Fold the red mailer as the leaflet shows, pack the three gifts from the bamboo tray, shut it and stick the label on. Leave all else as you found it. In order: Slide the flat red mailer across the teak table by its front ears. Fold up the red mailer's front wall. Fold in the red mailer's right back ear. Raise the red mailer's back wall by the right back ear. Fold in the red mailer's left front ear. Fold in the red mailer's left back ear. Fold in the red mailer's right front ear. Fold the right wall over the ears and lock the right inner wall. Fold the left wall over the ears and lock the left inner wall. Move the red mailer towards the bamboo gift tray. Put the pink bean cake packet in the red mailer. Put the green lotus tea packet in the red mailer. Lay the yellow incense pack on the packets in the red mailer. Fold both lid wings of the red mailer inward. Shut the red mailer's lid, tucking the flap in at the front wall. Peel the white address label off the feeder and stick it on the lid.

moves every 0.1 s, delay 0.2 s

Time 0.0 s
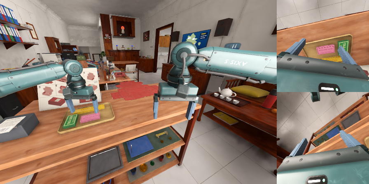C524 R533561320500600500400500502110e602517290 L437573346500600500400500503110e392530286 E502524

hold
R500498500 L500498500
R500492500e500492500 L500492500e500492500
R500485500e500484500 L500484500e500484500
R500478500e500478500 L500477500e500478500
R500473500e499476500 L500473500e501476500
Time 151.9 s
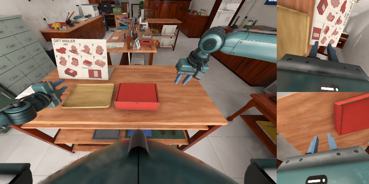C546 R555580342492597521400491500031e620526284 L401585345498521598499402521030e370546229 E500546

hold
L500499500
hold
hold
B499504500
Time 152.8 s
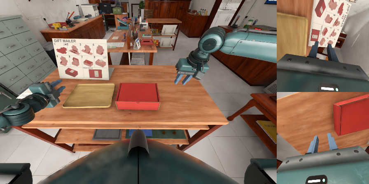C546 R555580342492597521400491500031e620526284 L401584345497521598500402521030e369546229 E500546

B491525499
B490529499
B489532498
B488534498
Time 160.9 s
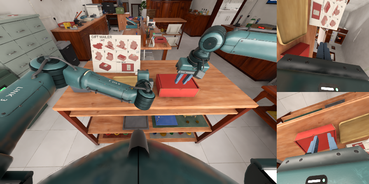C546 R555579342492597521400492500031e620526284 L509575354500521598500402521000e436544311 E500546

B502486500
B502481500
B503477500
B503474499
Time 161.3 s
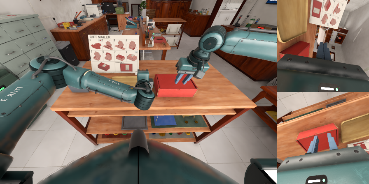C546 R555579342492597521400492500031e620526284 L509575354500521598500402521000e436544311 E500546

B503470499
B504467500
B504465500
B505463500
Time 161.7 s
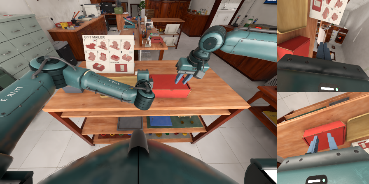C546 R555579342492597521400491500031e618526284 L509575354500521598500402521000e434544311 E500546

B505462499
B505461499
B504461499
B504461500
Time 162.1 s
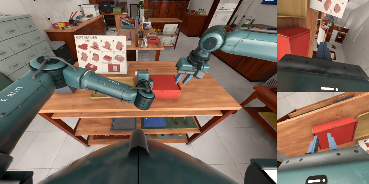C546 R555579342492597521400491500031e617526284 L509575354500521598500402521000e434544311 E500546

B505462500
B505464500
B504467499
B503469499
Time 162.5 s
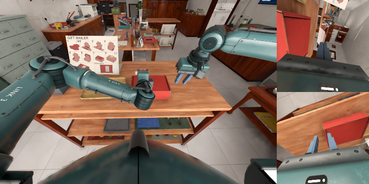C546 R555579342492597521400491500031e618526284 L509575354500521598500402521000e434544311 E500546

B503473500
B503476500
B503480500
B502484500
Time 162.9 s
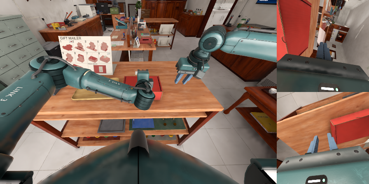C546 R555579342492597521400491500031e619526284 L509575354500521598500402521000e435544311 E500546

B501489500
B501494500
hold
hold
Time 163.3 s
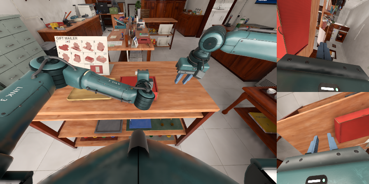C546 R555579342491597521400491500031e619526284 L509575354500521598500402521000e436544311 E500546

hold
hold
hold
R487497518499500499489 L496515507
R473495536498499498500 L492530513
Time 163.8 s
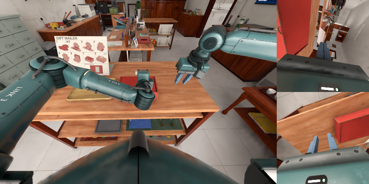C546 R555579342492597521400491500031e620526284 L509575354500521598500402521000e436544311 E500546

R465494546497499497500 L492537513
R466493546498499496500 L496533506
R467492545499499497500e446494533 L500527501e505513499
R466494544499499497500e442496529 L500522500
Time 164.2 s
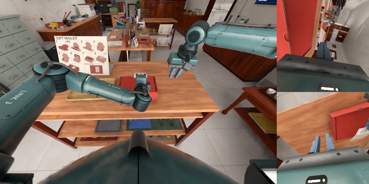C546 R545578356494598517400494499020e602523299 L507586358500521598500402521000e435552310 E500546

R462499541499500497500e438501526 L500518500
R459505535499500497500 L500515500
R455514524 L500509500
R452523513500499499500
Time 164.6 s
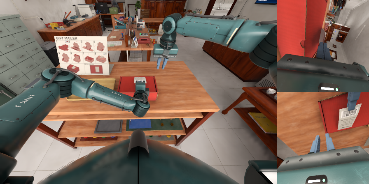C546 R529577373499599514400499499020e577524310 L507595359500520598500402520000e437555310 E500546

R452528505
R455528501
R471519500
hold
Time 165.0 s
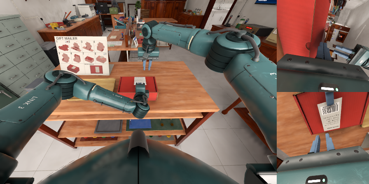C546 R510586378500599513400500498020e556532313 L507597359500521598500402521000e437556310 E500546

hold
hold
hold
hold
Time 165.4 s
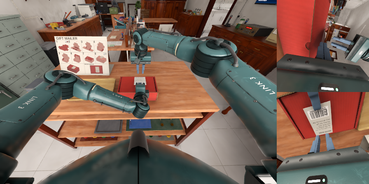C546 R505589378500599514400500498020e554533313 L507597359500521598500402521000e437556310 E500546

R500500500
R499500500 L499500500
hold
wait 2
R500504499 L501497496
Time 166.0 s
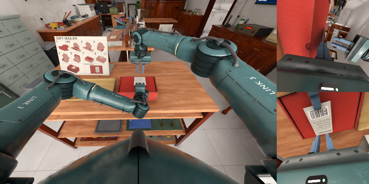C546 R505589378500599514400500498020e554533313 L506597359500521598500402521000e436556310 E500546

R501507498 L503495492
R502509498e504499500 L504499491500499500500
R502509498e503500501 L503504493
R501509497 L501505496
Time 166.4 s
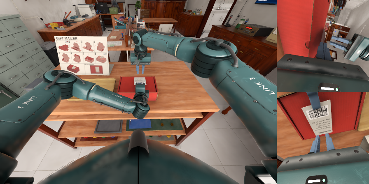C546 R505592377500599514400500498020e555533313 L507596356500521598500402521000e437556310 E500546

R500509497
R500505498
hold
hold
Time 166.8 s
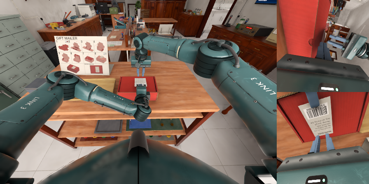C546 R505595376500599514400500498020e556534313 L508597355499521598500402521000e438557310 E500546

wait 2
R500507500
R501513500
R501516500
R501514500
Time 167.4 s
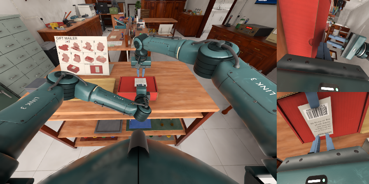C546 R505596376500599514400500498020e556536313 L508597355499521598500402521000e438557310 E500546

R500513500
R500512500
R500508500
hold
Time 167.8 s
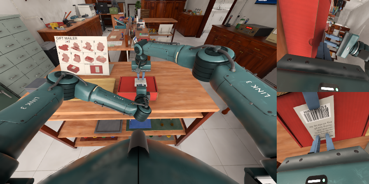C546 R505602376500599514400500498020e556538313 L508597355499521598500402521000e438557310 E500546

hold
L500500499500500500510
hold
hold
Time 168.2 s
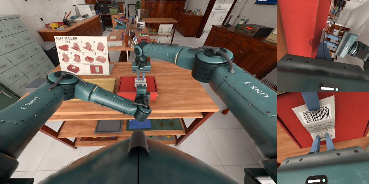C546 R505602376500599514400500498020e556538313 L508597355499521598500402521000e438557310 E500546

hold
L500501496
L500500488
L501499480
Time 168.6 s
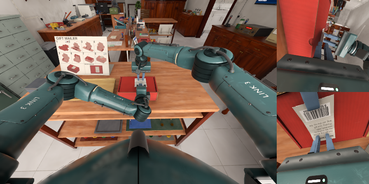C546 R505602376500599514400500498020e556538313 L508596355499520598500402520010e438557310 E500546

L500498476
L500495471e505499501
L500489465
L501488471
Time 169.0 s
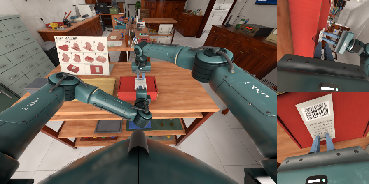C546 R505602376500599514400500498020e556538313 L508595344500521598500402521010e439558310 E500546

L500494485
R500500499
R500492498
R500487492
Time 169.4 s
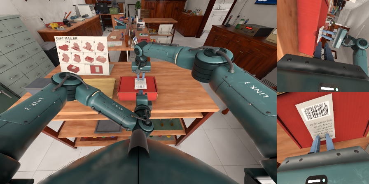C546 R505602376500599514400500498020e557538313 L508592336500521598500402521010e441558310 E500546

R500488481e518484499
R500497477
R500505480
R500511488
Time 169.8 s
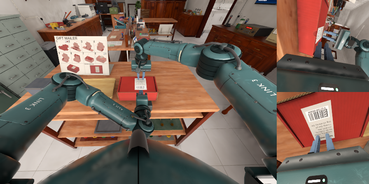C546 R506598371500599514400500498020e562533313 L508592336499521598500402521010e441558310 E500546

R500514495
R500512499
hold
R500499499
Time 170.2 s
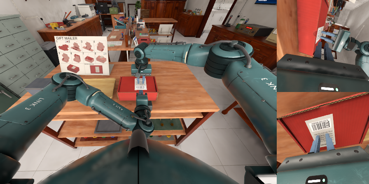C546 R506602367500599514400500498020e565535313 L508592336499521598500402521010e441558310 E500546

R500491497
R500486490
R499489480
R500498476 L500500500
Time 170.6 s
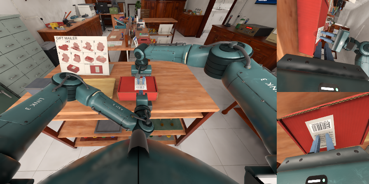C546 R506600365500599514400500498020e566533313 L508592336499521598500402521010e441558310 E500546

R500506482
R501512490
R500515495
R500512499e497502501
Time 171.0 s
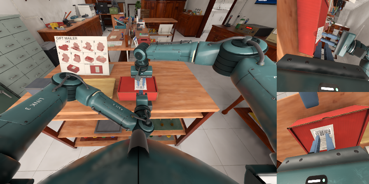C546 R506601357500599515400500498020e571532312 L508592336499521598500402521010e441558310 E500546

R500506500e499500500
hold
R500506500
hold
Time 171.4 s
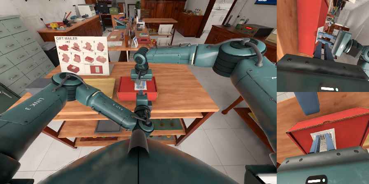C546 R506603357500599515400500498020e570533313 L508592337499520598500402520010e441558311 E500546

R500496501499500500540 L489496500500500500540
R500478504499500500540 L469488501500500500540
R505460507500500500540 L453481501500500500540
R516454508501500500540 L448479499500500500540e446474492
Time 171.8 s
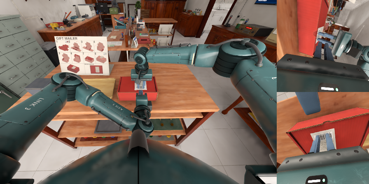C546 R506599357500599513400500498034e570531312 L502590336499521598500402521019e435556310 E500546

R529459508500500500540 L448480499500500500540
R540465509500500500538e527481490 L449480500500500500540
R544467508 L459484500500500500540
R545468508 L479492500500499500535
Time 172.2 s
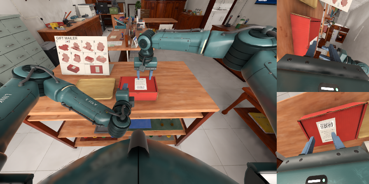C546 R514584361500599514400500498066e578523309 L483583336500521598500402521050e412546304 E500546

R536475506
R519488504
hold
hold
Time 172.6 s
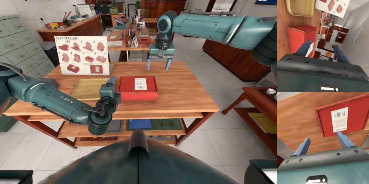C546 R530572364499599514400500498090e587520306 L475580336499521598500402521086e406544301 E500546

hold
hold
hold
hold
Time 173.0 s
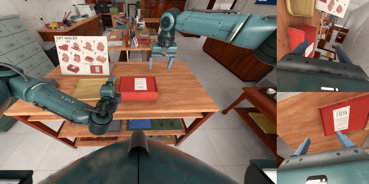C546 R531572364500599514400500498090e587520306 L475580336499521598500402521090e406544301 E500546

hold
hold
hold
hold
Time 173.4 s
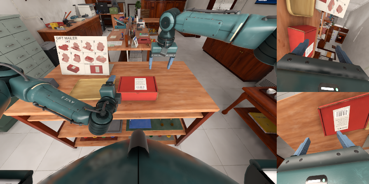C546 R531572364500599514400500498090e587520306 L475580336499521598500402521090e406544301 E500546

hold
hold
hold
hold
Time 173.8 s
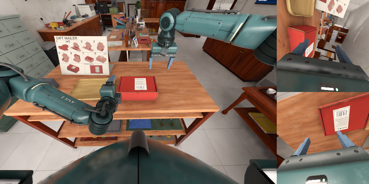C546 R531572364500599514400500498090e587520306 L475580336499521598500402521090e406544301 E500546

done
